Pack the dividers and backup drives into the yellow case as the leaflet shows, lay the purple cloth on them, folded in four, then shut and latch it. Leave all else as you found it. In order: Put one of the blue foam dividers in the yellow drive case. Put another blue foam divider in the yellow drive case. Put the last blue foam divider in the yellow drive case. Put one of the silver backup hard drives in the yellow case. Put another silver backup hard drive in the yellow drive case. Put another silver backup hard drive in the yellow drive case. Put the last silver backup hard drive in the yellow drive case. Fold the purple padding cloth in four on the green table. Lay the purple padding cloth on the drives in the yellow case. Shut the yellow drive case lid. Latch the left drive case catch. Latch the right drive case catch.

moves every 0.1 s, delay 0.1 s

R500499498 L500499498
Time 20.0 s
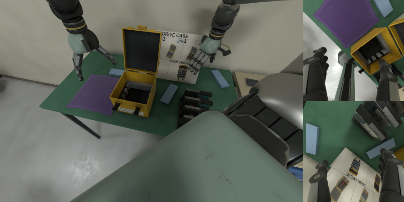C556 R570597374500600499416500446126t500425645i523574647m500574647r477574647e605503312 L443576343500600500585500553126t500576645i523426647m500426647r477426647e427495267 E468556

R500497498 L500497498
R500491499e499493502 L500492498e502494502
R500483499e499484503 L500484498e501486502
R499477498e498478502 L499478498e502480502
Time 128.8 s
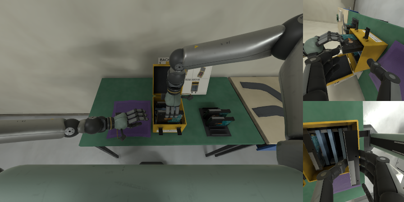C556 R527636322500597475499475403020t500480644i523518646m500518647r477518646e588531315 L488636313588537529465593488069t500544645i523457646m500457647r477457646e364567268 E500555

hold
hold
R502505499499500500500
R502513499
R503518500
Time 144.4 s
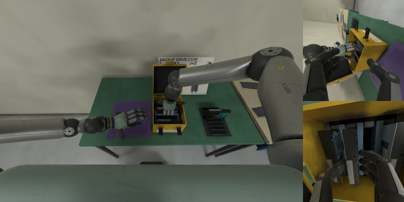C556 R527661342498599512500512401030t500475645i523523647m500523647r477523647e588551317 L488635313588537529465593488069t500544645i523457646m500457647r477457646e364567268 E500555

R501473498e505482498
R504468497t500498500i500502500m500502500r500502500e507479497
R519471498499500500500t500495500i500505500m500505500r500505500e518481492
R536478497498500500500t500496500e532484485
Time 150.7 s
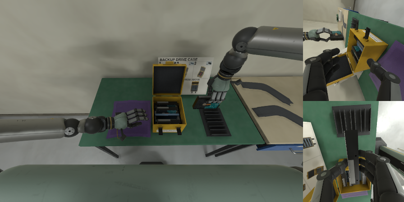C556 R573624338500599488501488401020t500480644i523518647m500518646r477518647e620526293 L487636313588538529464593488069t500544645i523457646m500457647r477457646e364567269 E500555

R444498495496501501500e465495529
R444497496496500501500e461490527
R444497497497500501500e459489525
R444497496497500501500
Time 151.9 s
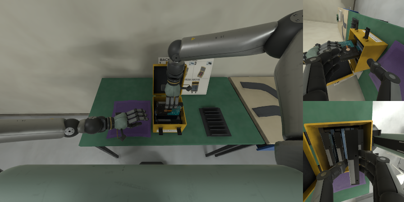C556 R527638335500597477500477403020t500480644i523518647m500518646r477518647e584532317 L488635312588538529464593488069t500544645i523457646m500457647r477457646e364567268 E500555

R501508499
R501501499
hold
hold
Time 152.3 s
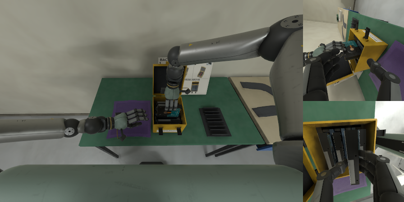C556 R527640335500597478500478403020t500480644i523518647m500518646r477518647e583533317 L488636313588537529465593488069t500544645i523457646m500457647r477457646e364567268 E500555

hold
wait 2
R502497499
hold
hold
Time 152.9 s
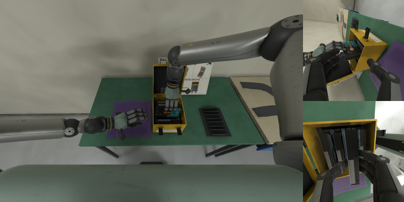C556 R528640335500597478500478403020t500480644i523518647m500518646r477518647e583533317 L488636313588537529465593488069t500544645i523457646m500457647r477457646e364567268 E500555

hold
R501506499499500500500
R501513500498499500500
R501514501
R500510501
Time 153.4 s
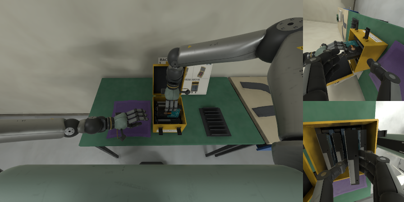C556 R528644336500597476501476403020t500480644i523518647m500518646r477518647e582536318 L488636313588537529465593488069t500544645i523457646m500457647r477457646e364567269 E500555

R501507500
R501505499
R501502500
R501500502
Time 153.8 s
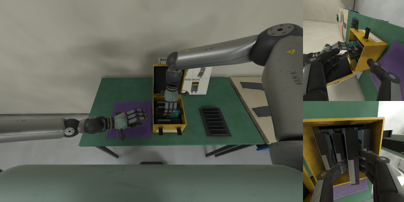C556 R528648336500597476501476403020t500480644i523518647m500518646r477518647e581538318 L488636313588537529465593488069t500544645i523457646m500457647r477457646e364567268 E500555

R501501501
R501503499
R501505495503499500500
R501505493506499500500
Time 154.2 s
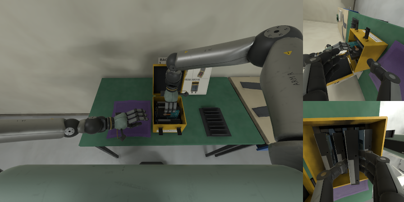C556 R528650336500597478502478403020t500480644i523518647m500518646r477518647e581540318 L488636312588537529465593488069t500544645i523457646m500457647r477457646e364567268 E500555

R501505492507500500500
R501505491508500500500t500526488i500484494m500485495
R501508492506500500500
R500512494505500500500
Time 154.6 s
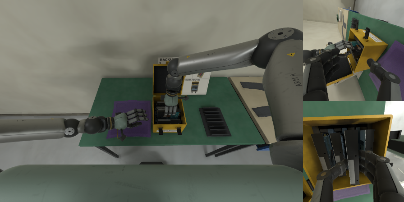C556 R528653334500599487502487401020t500480644i523518647m500518646r477518647e584541318 L488636313588537529465593488069t500544645i523457646m500457647r477457646e364567269 E500555

R501515496504500500500
R501515496503500500500
R501514496503500500500
R501511496503500500500
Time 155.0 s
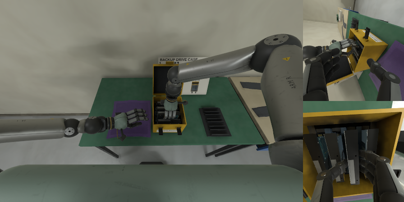C556 R528660332500600492501492400020t500480644i523518647m500518647r477518647e584545318 L488636313588537529465593488069t500544645i523457646m500457647r477457646e364567268 E500555

R501506497
hold
hold
R501505496501500500500t500521491i500488496m500489496r500488496 L498501501502501502500t500498500i500502500m500502500r500502500
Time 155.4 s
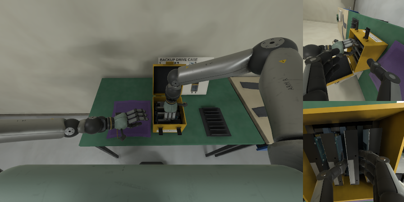C556 R528662333500600494501494400020t500480644i523518647m500517647r477517647e585546318 L488636313588537529465593488069t500544645i523457646m500457647r477457646e364567269 E500555

R501504496t500507498i500496499m500496499r500496499 L495502502504503505500t500494500i500505500m500505500r500506500
Rt500499500i500501500m500501500r500501500 L491504505507505509500t500491500i500509500m500509500r500509500
L488506507509506513500t500489500i500511500m500511500r500511500
Rt500500499i500502500m500502500r500502500 L484508509512509516500t500497500i500502500m500502500r500502500
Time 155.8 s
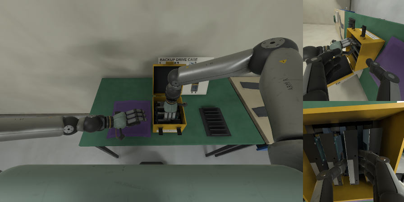C556 R528662333500600494501494400022t500477645i523518647m500517647r477517647e585546318 L484638314585544528455589497057t500538645i523463646m500463647r477463646e363564268 E500555

L480510511514511519500t500496500i500502500m500502500r500502500
Rt500499499i500505500m500505500r500505500 L478511512514513521500t500499500i500501500m500502500r500501500
R501503496t500498499i500506500m500506500r500506500 L478512512513515521500t500496500i500505500m500505500r500505500
R501496496i500507500m500507500r500507500 L479512513512516520500t500495500i500505500m500505500
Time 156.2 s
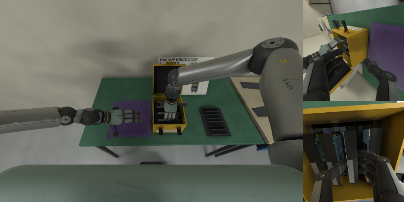C556 R528662333500600494501494400024t500476645i523518646m500518646r477518646e585546318 L475643319575562525434571524049t500534645i523467647m500467647r477467646e364559270 E500555

R501488496t500497500i500507501m500508501r500508501 L479512513512517520500t500499500i500501500m500501500r500501500
R501478496t500498500i500506501e502483498 L478511512511518521500t500495500i500502500m500503500r500502500e509488519
R499471498t500496501i500504501m500505501r500505501 L478511511510518520500t500499500m500502500r500501500e511485522
R488470501t500495501i500504500r500504500 L479512512509520520500t500497500e513486524
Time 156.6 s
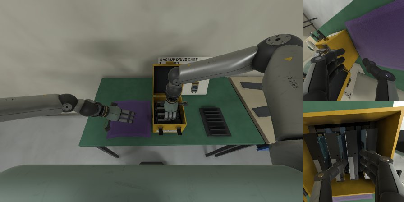C556 R528655332500600495501495400033t500474644i523525647m500525647r477525647e586539317 L465649325559578519427542553042t500531645i523470647m500471647r477470646e367554277 E500555

R473475503t500496501i500502500m500502500 L479513513508520519500t500493498i500505499m500504499r500504499
R457484506501500500500 L478512513506521519500t500499500i500501500m500501500r500501500
R446494506t500499500 L477513512505522519500t500501500
R444501507502500500500 L479512513504522518500t500503501
